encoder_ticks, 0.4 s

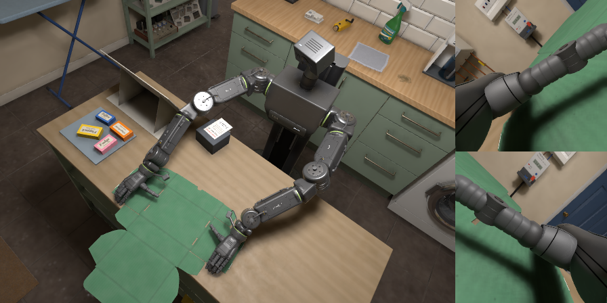R joints 89 28 -120 37 63 -15 56, 800 -341 829, 42 -8 -90, 90 -10 42, 76, tips 102 1 26, 18 89 104, 3 90 105, -11 90 102, -25 88 86. L joints 89 9 -117 43 47 -26 70, 792 84 829, 41 1 -91, -90 14 -41, 76, tips 102 -1 26, 18 -89 104, 3 -90 105, -11 -90 102, -24 -87 86. Torso joints 594. Base. Camera 1081 177 1918, -54 -25 -81, -56 82 12
3057,2362,681,2469,2761,1877,2683,76,102,1,26,18,89,104,3,90,105,-11,90,102,-25,88,86,3065,2147,714,2540,2585,1752,2841,76,102,-1,26,18,-89,104,3,-90,105,-11,-90,102,-24,-87,86,594,0,0,2048

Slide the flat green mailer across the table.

3079,2392,689,2566,2658,1824,2771,76,102,1,26,18,89,104,3,90,105,-11,90,102,-24,88,86,3078,2168,715,2600,2563,1719,2867,77,102,0,26,18,-89,104,3,-90,105,-11,-90,102,-24,-88,86,594,0,0,2048
